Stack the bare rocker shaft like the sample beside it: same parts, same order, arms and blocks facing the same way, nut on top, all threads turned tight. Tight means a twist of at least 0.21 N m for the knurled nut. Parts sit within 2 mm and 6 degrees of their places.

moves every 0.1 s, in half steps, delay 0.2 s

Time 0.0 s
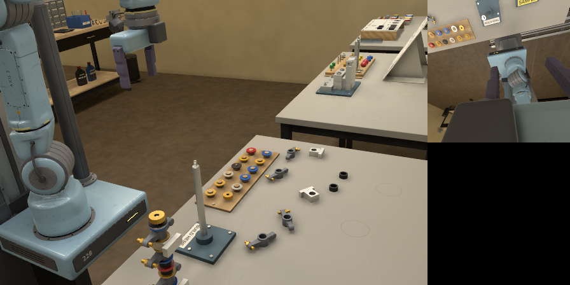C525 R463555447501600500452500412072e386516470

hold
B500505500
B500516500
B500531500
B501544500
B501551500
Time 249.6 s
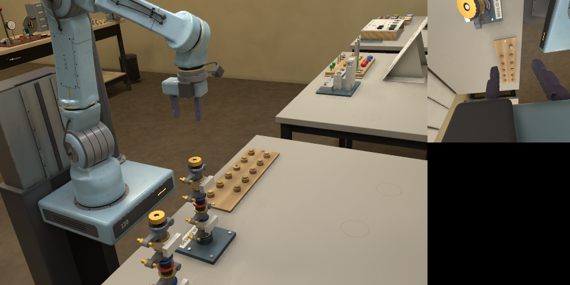C525 R482591475501600499410501544059e409516501

R501500504
hold
hold
hold
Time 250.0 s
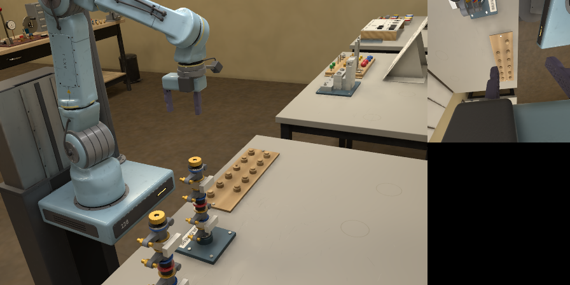C525 R482591480501600499410501544072e407516503

hold
hold
hold
hold
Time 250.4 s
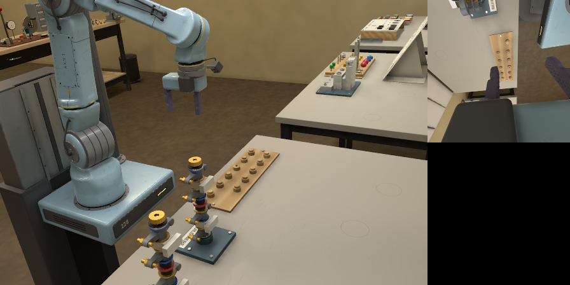C525 R482591480501600500410501544072e407516503

hold
hold
hold
hold
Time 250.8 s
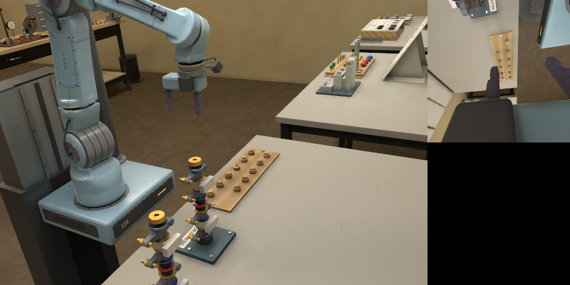C525 R482591480501600500410501544072e407516503

done
